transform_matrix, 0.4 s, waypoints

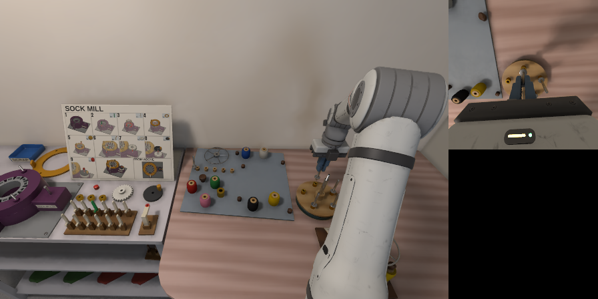R 596 -195 130, 0 0 -100, 0 -100 0, 6. Base. Camera 8 152 721, 76 2 -65, 3 -100 0
matrix: 1.000 0.000 -0.002 0.596 0.000 -1.000 -0.001 -0.195 -0.002 0.001 -1.000 0.130; gripper: 0.006
base: 0.000 0.000 0.000

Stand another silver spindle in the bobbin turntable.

matrix: 1.000 0.000 -0.001 0.595 0.000 -1.000 -0.003 -0.196 -0.001 0.003 -1.000 0.128; gripper: 0.000
